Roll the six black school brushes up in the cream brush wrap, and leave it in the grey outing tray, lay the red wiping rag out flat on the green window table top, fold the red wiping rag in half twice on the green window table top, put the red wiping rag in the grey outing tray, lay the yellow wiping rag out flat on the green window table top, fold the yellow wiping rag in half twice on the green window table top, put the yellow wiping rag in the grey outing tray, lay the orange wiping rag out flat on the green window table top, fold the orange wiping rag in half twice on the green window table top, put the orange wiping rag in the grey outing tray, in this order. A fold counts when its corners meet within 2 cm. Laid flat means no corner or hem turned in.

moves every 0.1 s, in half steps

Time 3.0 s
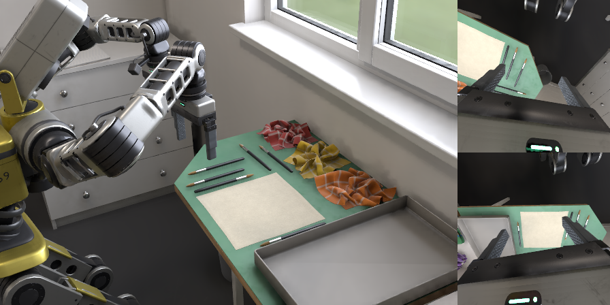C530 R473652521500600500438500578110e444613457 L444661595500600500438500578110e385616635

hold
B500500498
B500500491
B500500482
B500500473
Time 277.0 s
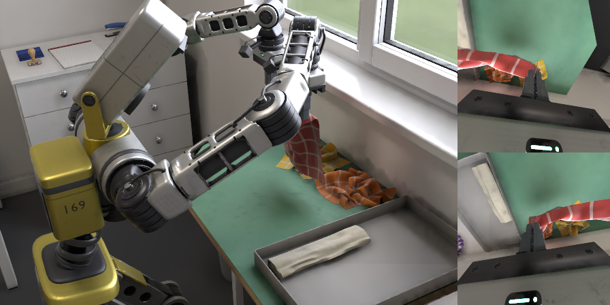C530 R536650551500600500456500590002e515616485 L519650586500600500455500589003e452613607

hold
hold
hold
hold
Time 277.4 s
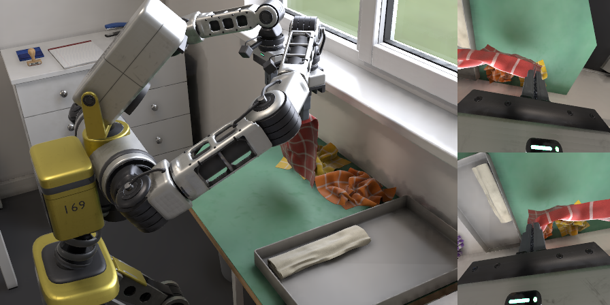C530 R536650551500600500456500590002e515616485 L519650586500600500455500589003e452613607

hold
hold
hold
hold
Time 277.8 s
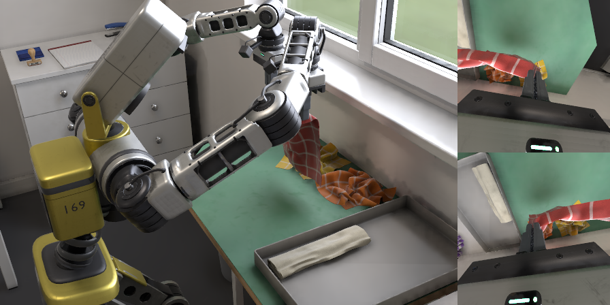C530 R536650551500600500456500590002e515616485 L519650586500600500455500589003e452613607

hold
hold
hold
hold
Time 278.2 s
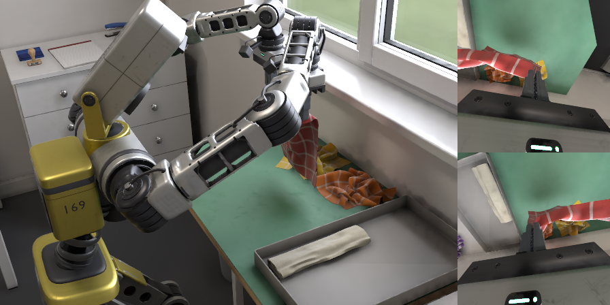C530 R536650551500600500456500590002e515616485 L519650586500600500455500589003e452613607

hold
hold
hold
hold
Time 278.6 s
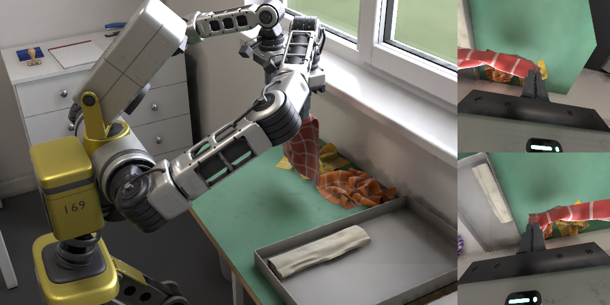C530 R536650551500600500456500590002e515616485 L519650586500600500455500589003e452613607

hold
hold
hold
hold
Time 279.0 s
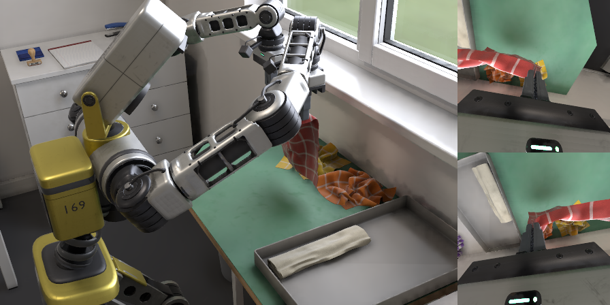C530 R536650551500600500456500590002e515616485 L519650586500600500455500589003e452613607

hold
hold
R513504505 L513504506
R526508511 L523508512
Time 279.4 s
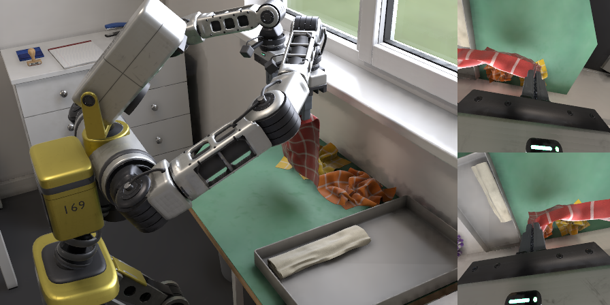C530 R538650551500600500456500590002e515616486 L520650587500600500455500589003e453614607

R531514515 L528514516
R530516512 L528516516
R526520511 L525520513
R522524510 L520524511
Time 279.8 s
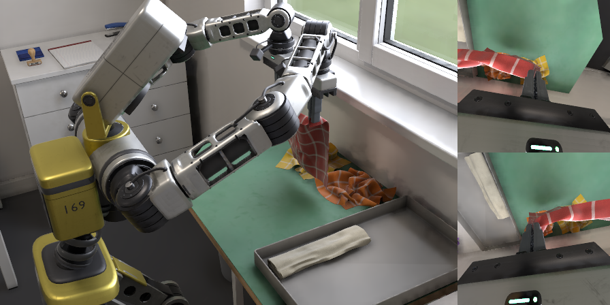C530 R544654554500600500456500590002e515619491 L526654590500600500455500589003e457617604

R514530507 L514528509
R509532503 L509532505
R503534499 L502534501
R497534497 L496534499e495506513
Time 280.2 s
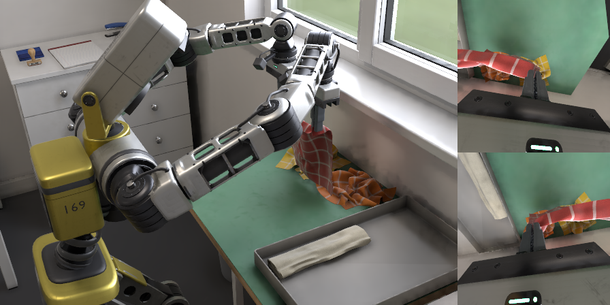C530 R545661555500600500456500590002e517622491 L527661591500600500455500589003e458620605

R492534497e508506484 L492534497
R489532494 L489532494
R482528492 L482530492
R477526488 L476526490
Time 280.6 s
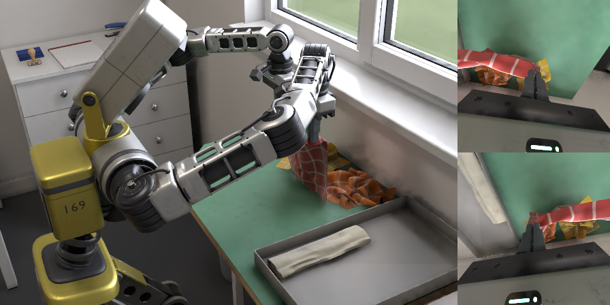C530 R542668553500600500456500590002e519624487 L524668589500600500455500589003e456621609

R471524486 L473526487
R471526486 L471526486
R471528486 L471526486
R472528488 L473526487
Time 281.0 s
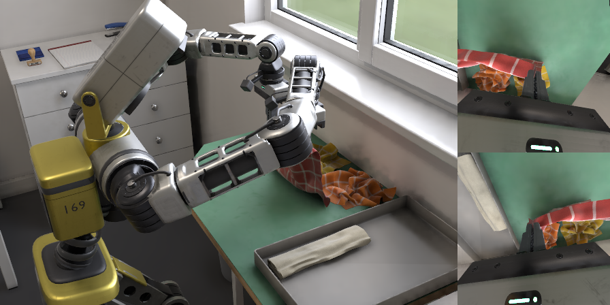C530 R536674550500600500456500590002e521626481 L518673586501600500455500589003e452622614

R473528487 L473528487
R473528487 L473528487
R473528487 L473528487
R473528487 L473528487e487502513
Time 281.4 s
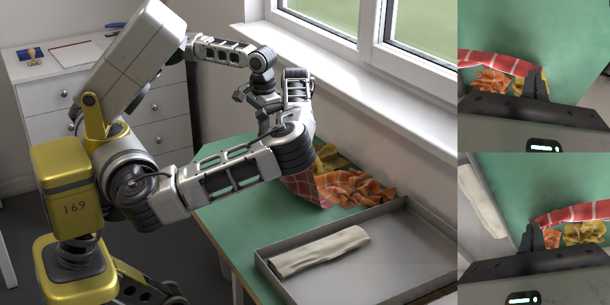C530 R530680547500600500456500590002e522628476 L512679584500600500455500589003e449624618

R473528487 L473530487e488500511
R473528487e502502482 L473528487
R475528487 L472528488
R475528487 L473528487
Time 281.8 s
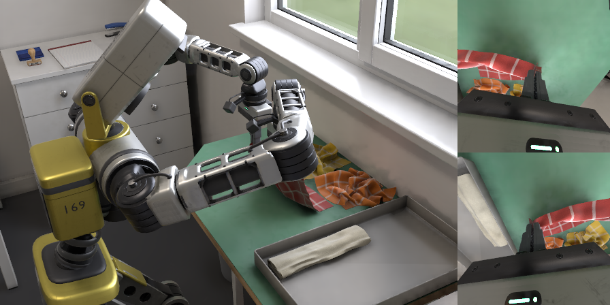C530 R525686544500600500456500590002e522629473 L506685581500600500455500589003e447624620

R473528487 L475528487
R473528487 L475528487
R472528488 L473528487
R473528487 L472528488
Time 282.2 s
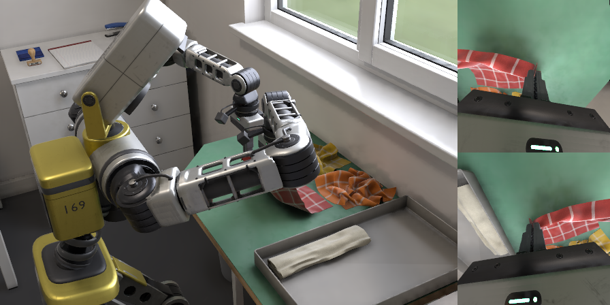C530 R519692542500600500456500590002e523631470 L501691578500600500455500589003e445626622

R473528487 L473528487
R473528487 L473528487
R473528487 L473528487
R473528487 L473528487
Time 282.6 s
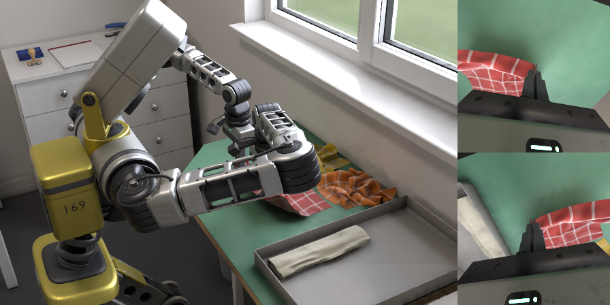C530 R513698539500600500456500590002e524633468 L495698575500600500455500589003e444628624

R473528487 L473526487
R473526487e501504498 L473526487
R471526486e500498494 L471526486
R471524486e501506498 L471526486
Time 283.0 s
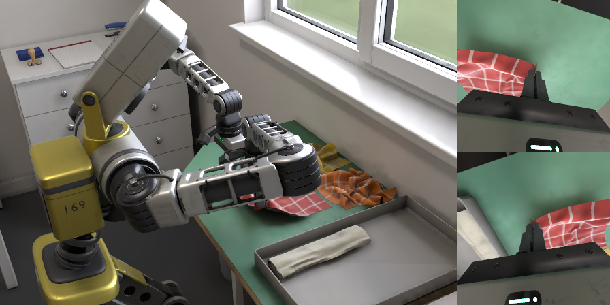C530 R507703536500600500456500590002e524634467 L489703572500600500455500589003e444630625

R471524486e502508494 L471526486
R471524486 L471526486e499502502
R469524485 L469524485e499500502
R469524485 L469522485
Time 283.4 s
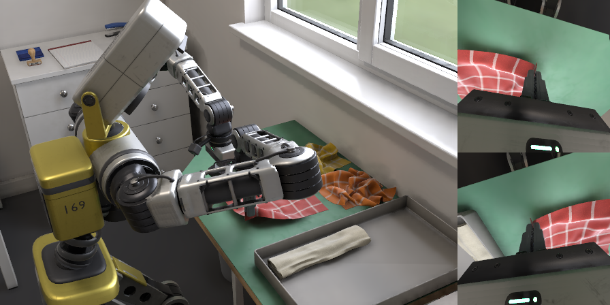C530 R501709533500600500456500590002e524636467 L483708569501600500455500589003e444631625

R469522485 L469522485
R467520485 L467520485
R465516484 L466516482
R467514485 L468514483
